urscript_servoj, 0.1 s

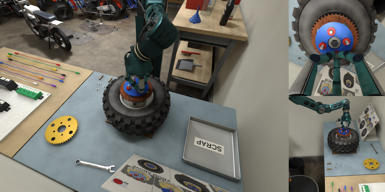R joints -16 47 48 -39 -107 -78, 593 77 221, 0 0 -100, 6 100 0, 8, tips 0 -12 152, 11 6 152, -11 6 152. Torso joints 835. Base. Camera 953 174 615, -63 -13 -77, -22 98 1
servoj([-0.2770, 0.8228, 0.8424, -0.6807, -1.8618, -1.3671])
rq_move(241)
set_thumb([0.000, -0.012, 0.152])
set_index([0.011, 0.006, 0.152])
set_middle([-0.011, 0.006, 0.152])
set_torso([0.835])
set_base([0.000, 0.000, 0.0000])

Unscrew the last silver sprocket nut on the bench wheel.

servoj([-0.2870, 0.6822, 1.1206, -0.6945, -1.6744, -1.8125])
rq_move(255)
set_thumb([0.000, 0.004, 0.144])
set_index([-0.007, -0.004, 0.140])
set_middle([0.007, -0.004, 0.141])
set_base([0.000, 0.000, 0.0001])
